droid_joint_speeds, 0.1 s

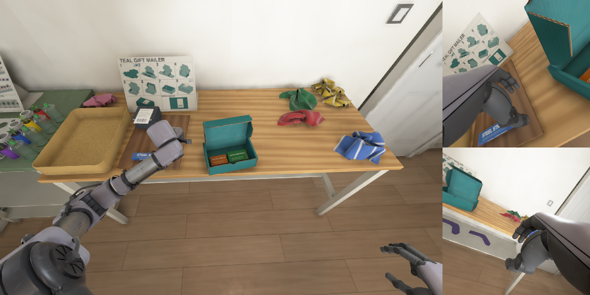R joints 13 33 119 65 -68 -11, 537 -253 989, 24 38 -89, 75 51 42, 45, tips 15 17 124, 23 77 125, 5 77 125, -11 40 66, -27 38 59. L joints 1 46 117 16 -93 55, 447 509 924, -5 4 -100, -74 -67 1, 59, tips 15 -10 124, 24 -84 125, 5 -84 125, -11 -40 66, -27 -38 60. Torso joints 582. Base. Head 42 52. Camera 216 50 1529, 46 41 -79, 67 -75 0

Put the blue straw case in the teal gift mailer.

[0.00, 0.02, 0.00, 0.01, 0.01, 0.00, 0.53, 0.000, 0.000, 0.000, 0.000, 0.000, 0.000, 0.000, 0.000, 0.000, 0.000, 0.000, 0.000, 0.000, 0.000, 0.000, -0.22, 0.54, -0.58, 0.60, 0.98, -0.08, 0.39, 0.000, 0.000, 0.000, 0.000, 0.000, 0.000, 0.000, 0.000, 0.000, 0.000, 0.000, 0.000, 0.000, 0.000, 0.000, 0.000, 0.000, 0.000, 0.00, 0.00, 0.00]
